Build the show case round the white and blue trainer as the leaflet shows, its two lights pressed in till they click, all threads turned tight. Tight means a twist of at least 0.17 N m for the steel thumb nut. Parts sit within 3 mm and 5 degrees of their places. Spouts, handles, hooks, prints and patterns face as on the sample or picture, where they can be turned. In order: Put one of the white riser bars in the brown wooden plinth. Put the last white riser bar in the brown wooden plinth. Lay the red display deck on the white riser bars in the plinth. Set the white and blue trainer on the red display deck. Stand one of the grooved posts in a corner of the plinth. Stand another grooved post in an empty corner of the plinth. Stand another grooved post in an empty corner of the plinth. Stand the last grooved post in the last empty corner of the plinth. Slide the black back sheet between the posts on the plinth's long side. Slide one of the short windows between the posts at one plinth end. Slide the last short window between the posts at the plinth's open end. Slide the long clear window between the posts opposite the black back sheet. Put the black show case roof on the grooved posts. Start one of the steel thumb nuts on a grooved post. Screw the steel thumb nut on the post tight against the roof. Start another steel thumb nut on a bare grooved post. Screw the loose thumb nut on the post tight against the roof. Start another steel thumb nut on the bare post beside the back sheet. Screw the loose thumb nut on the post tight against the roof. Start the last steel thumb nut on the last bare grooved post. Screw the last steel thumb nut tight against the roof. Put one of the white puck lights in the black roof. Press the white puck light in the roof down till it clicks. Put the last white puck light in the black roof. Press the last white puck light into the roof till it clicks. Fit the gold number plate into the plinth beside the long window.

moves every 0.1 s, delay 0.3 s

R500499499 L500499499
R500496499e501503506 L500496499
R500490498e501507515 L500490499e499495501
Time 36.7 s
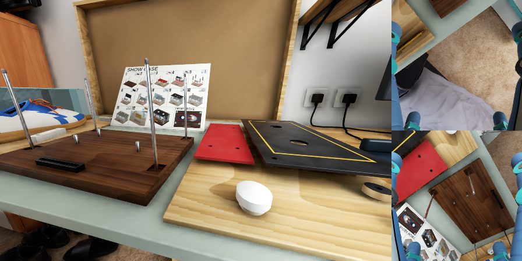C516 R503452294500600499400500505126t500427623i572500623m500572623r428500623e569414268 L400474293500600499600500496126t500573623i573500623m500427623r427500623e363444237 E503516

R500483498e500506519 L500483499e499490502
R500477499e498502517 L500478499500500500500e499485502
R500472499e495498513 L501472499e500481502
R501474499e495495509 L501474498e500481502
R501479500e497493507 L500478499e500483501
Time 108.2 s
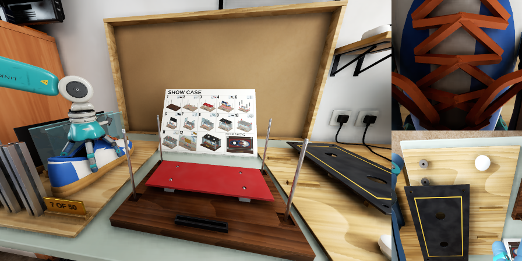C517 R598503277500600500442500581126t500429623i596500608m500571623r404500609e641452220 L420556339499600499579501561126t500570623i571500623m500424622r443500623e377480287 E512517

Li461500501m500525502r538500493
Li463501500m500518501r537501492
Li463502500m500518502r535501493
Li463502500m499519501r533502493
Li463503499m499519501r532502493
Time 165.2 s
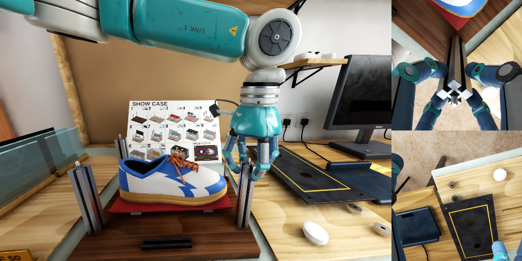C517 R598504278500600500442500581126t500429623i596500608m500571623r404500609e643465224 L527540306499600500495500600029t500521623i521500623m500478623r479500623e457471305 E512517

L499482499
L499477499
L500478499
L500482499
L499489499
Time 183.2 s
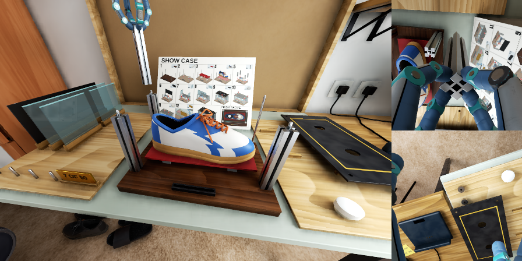C531 R608498249500600500467500594126t500429623i596500608m500571623r404500609e638459185 L462487363499600499436500577016t500514623i515500622m500485622r485500622e406445317 E528532

L549491482500514499500i476505485r525505483
L548492482500514500500i476505485r525505483
L548492483500514500500i476505485r525505483
L548492483500514499500i476505485r525505483
L548492482500514499500i476505485r525505483e541493497
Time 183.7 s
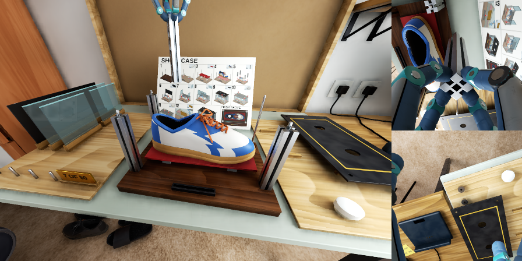C531 R608498249500600500467500594126t500429623i596500608m500571623r404500609e637459185 L489484354499600499458501591016t500514623i515500622m500485622r485500622e424443322 E528532

L547492483501513500500i476505485r525505483e543493494
L547492483501514500500i476505485r525505483
L547493482500514500500i476505485r525505483
L548492482500514499500i476505485r525505483
L548493482500514499500i476505485r525505483
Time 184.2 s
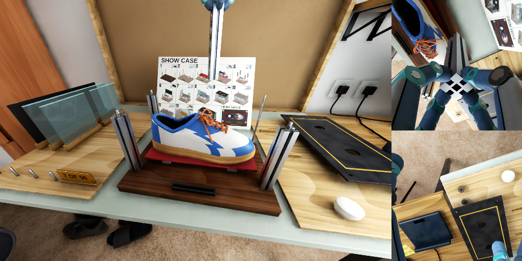C531 R608498249500600500467500594126t500429623i596500608m500571623r404500609e637459185 L516480346499600499484500599016t500514623i515500622m500485622r485500622e447441322 E528532

L546495483501513500500i476505485r525505483
L539508486501510500500i476505485r525505483
L529520489500508500500i476505485r525505483
L515522495i476505485r525505483
L505518498i476506485r525505483
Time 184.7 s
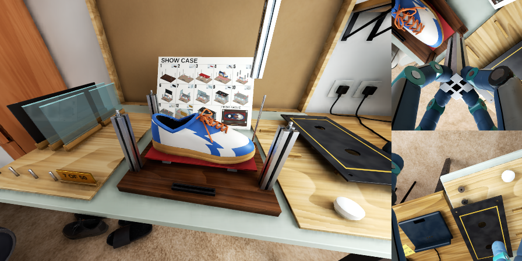C531 R608498249500600500467500594126t500429623i596500608m500571623r404500609e637459185 L542478337499600500510500600016t500514623i515500622m500485622r485500622e474441313 E528532

L500510499501500499500i476506485r525505483
Li476506485r525505483
Li476506485m500521488r525505483
Li476506485r525505483
Li476506485r525505483
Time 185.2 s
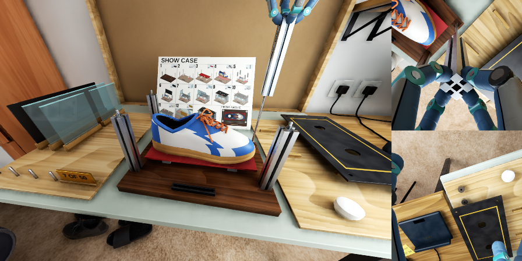C531 R608498249500600500467500594126t500429623i596500608m500571623r404500609e637459185 L548488335500600500515500599016t500514623i515500622m500485622r485500622e481446310 E528532

Li476506485r525506483
L500497499i476506485r525506483
Li476506485r525506483
Li476506485r525506483
L499498499i476506485r525506483
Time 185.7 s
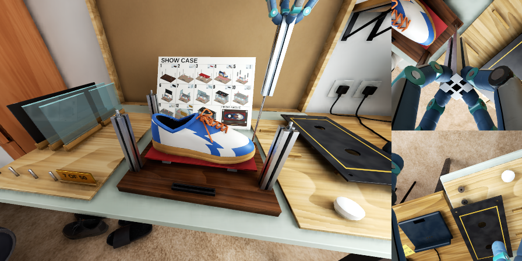C531 R608498249500600500467500594126t500429623i596500608m500571623r404500609e637459185 L548488335500600500515500599016t500514623i515500622m500485622r485500622e481446311 E528532

Li476506485r525506483
Li476506485r525506483
L499499499i476506485r525506483
L498500500t500479486i476506485r525506483
L498502500i476506485r525506483
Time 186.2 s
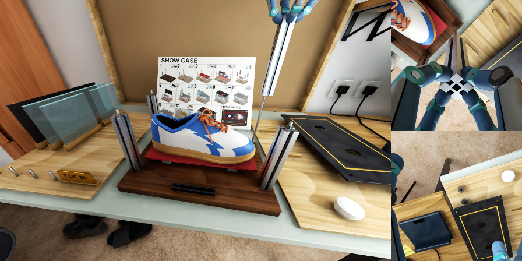C531 R608498249500600500467500594126t500429623i596500608m500571623r404500609e637459185 L548488335500600500515500599016t500514623i515500622m500485622r485500622e481446311 E528532

L498505500i476506485r525506483
L499506499i476506485r525506483
L499506499i476506485r525506483
L499504499i476506485r525506483
Li476506485r525506483
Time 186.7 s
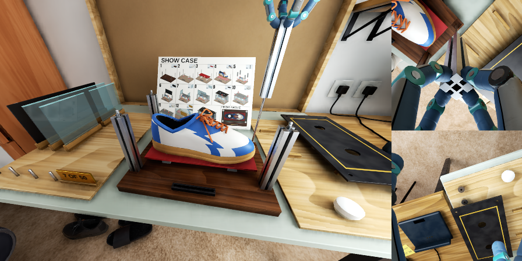C531 R608498249500600500467500594126t500429623i596500608m500571623r404500609e637459185 L547490335500600500515500599016t500514623i515500622m500485622r485500622e480447312 E528532

Li476506485r525506483
L500498499i476506485r525506483
Li476506485r525506483
L500503499i476506485r525506483
L500512499500501500500i476506485r525506483
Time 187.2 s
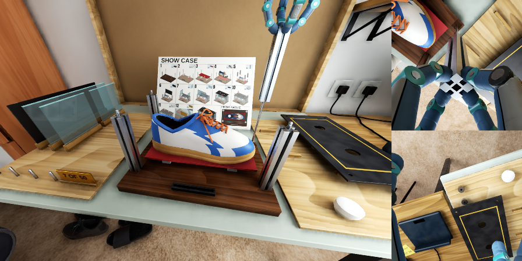C531 R608498249500600500467500594126t500429623i596500608m500571623r404500609e637459185 L547492335500600500515500599016t500514623i515500622m500485622r485500622e479448312 E528532

L500523499i476506485r525506483
L500532500i476506485m500520488r525506483
L500536500i476506485r525506483
L500537499i476506485r525506483
L500537499i476506485r525506483
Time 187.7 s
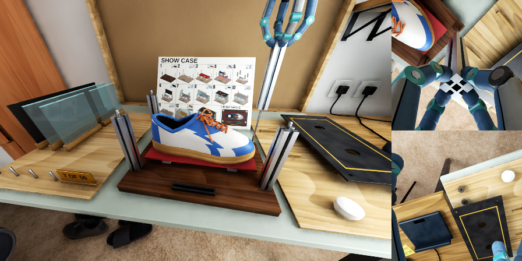C531 R608498249500600500467500594126t500429623i596500608m500571623r404500609e637459185 L548500335500600500516500599016t500514623i515500622m500485622r485500622e479451314 E528532

L500537499i476506485r525506483
L500534500i476506485r525506483
L500527500i476507485r525506483
L500519500i476507485r525506483
L500512500i476507485r525506483
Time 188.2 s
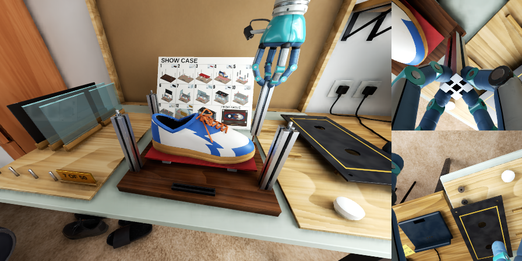C531 R608498249500600500467500594126t500429623i596500608m500571623r404500609e637459185 L548521335499600500516501599016t500514623i515500622m500485622r485500622e478462316 E528532

L500509500i476507485r525506483
L500508500i476507485r525506483
L500505500i476507485r525506483
Li476507485m500520489r525506483
L500500500i476507485r525506483
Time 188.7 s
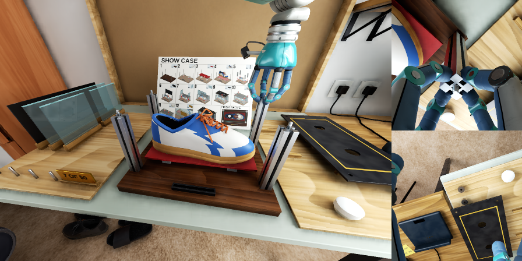C531 R608498249500600500467500594126t500429623i596500608m500571623r404500609e638459185 L548531335500600500516501599016t500514623i515500622m500485622r485500622e479468317 E528532

Li476507485r525506483
Li476507485r525506483
Lt500489494i487503494m500511495r514502493
Lt500499500i499500500m500501500r501500500
Lt500501500i501500500m500499500r499500500
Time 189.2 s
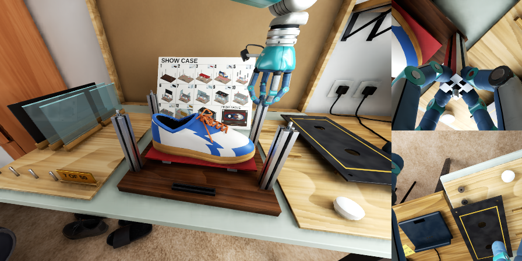C531 R608498249500600500467500594126t500429623i596500608m500571623r404500609e638459185 L548532335500600500516500599016t500514623i515500622m500485622r485500622e479469317 E528532

Lt500502500i502500500m500498500r498500500
Lt500503499i503500499m500497499r497500499
Lt500503499
Li502500500m500498500r498500500
Lt500501500i501500500r499500500
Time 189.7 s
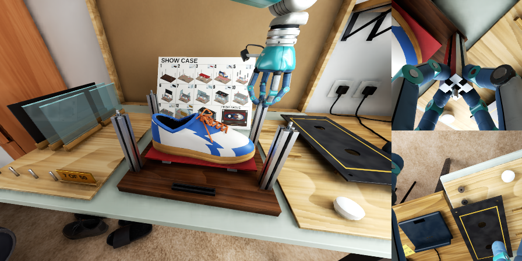C531 R608498249500600500467500594126t500429623i596500608m500571623r404500609e637459185 L548532335500600500516500599022t500517623i518500623m500482623r483500622e479468317 E528532

hold
Lt500501500
Lt500502501i501500501r498500501
Lm500499500
Li502500501
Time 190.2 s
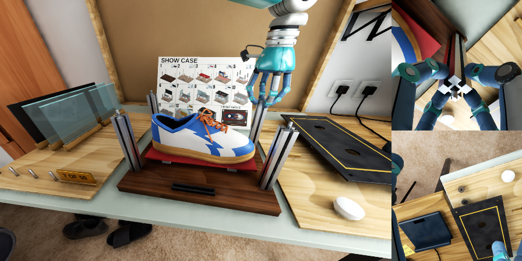C531 R608498249500600500467500594126t500429623i596500608m500571623r404500609e637459185 L548532335500600500516500599026t500520622i520500622m500480622r481500622e479469316 E528532

L500493499t500506500i506500501m500494501r494500501
L500484499
L499472499t500504500
L498462500i502500500
L489461502500499500500
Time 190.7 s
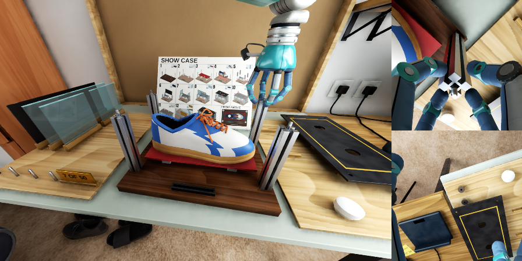C531 R608498249500600500467500594126t500429623i596500608m500571623r404500609e637459185 L548530335500600500516500599034t500524623i524500623m500477623r477500623e479468316 E528532

L473469504500497500500r499500500
L459481508500495500500
L450492510499493500500
L447499510499493500500
L445500511500493500500
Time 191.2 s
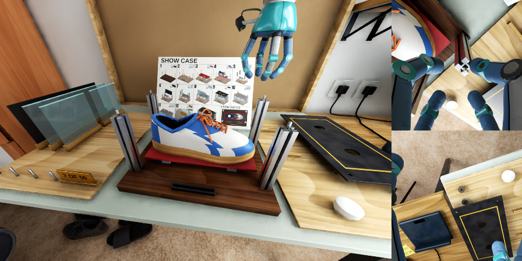C531 R608498249500600500467500594126t500429623i596500608m500571623r404500609e637459185 L540514337500600500513500599039t500527623i526500623m500474623r474500623e472458319 E528532

L446500511500492500500
L446500511499492500500
L446501511499493500500
L445500511500493500500
L445500511500492500500
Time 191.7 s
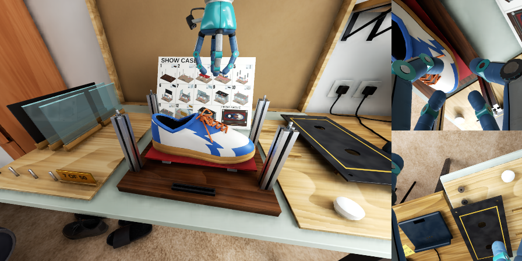C531 R608498249500600500467500594126t500429623i596500608m500571623r404500609e638459185 L511513343500600500498501600039t500527623i526500623m500474623r473500623e443455327 E528532

L446500511500492500500
L446500511500493500500
L446500511500493500500
L446500511500492500500e462495482
L445501511499492500500
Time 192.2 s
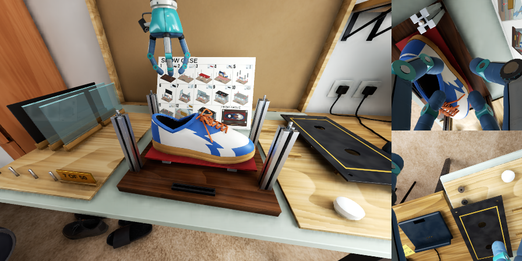C531 R608498249500600500467500594126t500429623i596500608m500571623r404500609e637459185 L480514349501600499484501599039t500527623i526500623m500474623r473500623e415455324 E528532

L446500510499493500500
L446501511500493500500
L445500512500492500500
L445500511500492501500
L446500510500492501500
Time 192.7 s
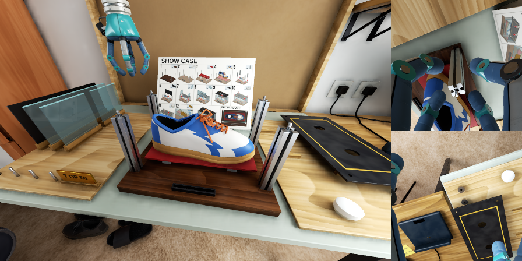C531 R608498249500600500467500594126t500429623i596500608m500571623r404500609e638459185 L454515354502600499471502596039t500527623i526500623m500474623r473500623e394454313 E528532

L445500511500492500500
L446501511500493500500
L445501511500493500500
L446500511500493500500
L446500511500492500500
